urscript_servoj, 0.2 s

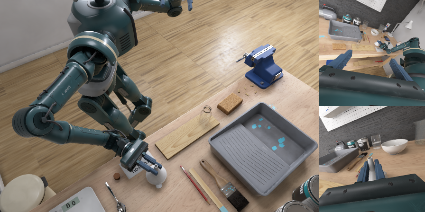R joints 56 105 -117 128 -58 -71 -37, 333 -515 80, 91 -41 -5, -41 -91 -1, 17. L joints 59 32 -9 133 -80 87 25, 326 73 367, 21 -89 -40, -92 -32 23, 110. Torso joints 404. Camera 392 -848 871, -9 61 -79, 99 15 0
servoj([0.9861, 1.8394, -2.0444, 2.2319, -1.0202, -1.2396, -0.6482]) # right
rq_move(216) # right
servoj([1.0291, 0.5659, -0.1578, 2.3258, -1.3998, 1.5240, 0.4305]) # left
rq_move(0) # left
set_torso([0.404])

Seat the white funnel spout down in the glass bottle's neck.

servoj([1.0373, 1.9573, -1.9794, 2.3148, -1.0151, -1.0799, -0.4618]) # right
rq_move(252) # right
servoj([1.0247, 0.5663, -0.1573, 2.3282, -1.4011, 1.5232, 0.4290]) # left
set_torso([0.406])
